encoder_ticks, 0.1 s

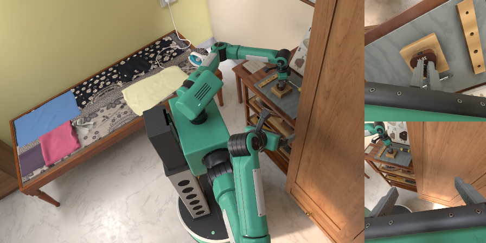R joints 12 106 64 134 -50 79 26, 284 -245 549, 68 39 -62, 61 -78 17, 110. L joints 71 53 -72 99 -101 94 -157, 599 322 90, 0 1 -100, 34 94 1, 8. Torso joints 555. Base. Camera 25 -734 1391, -4 62 -78, 95 -23 -23
2180,3255,2773,3572,1477,2949,2349,110,2857,2653,1225,3169,896,3116,262,8,555,0,0,2048

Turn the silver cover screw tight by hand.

2180,3254,2773,3571,1477,2949,2349,110,2859,2654,1223,3168,898,3115,202,0,555,0,0,2048
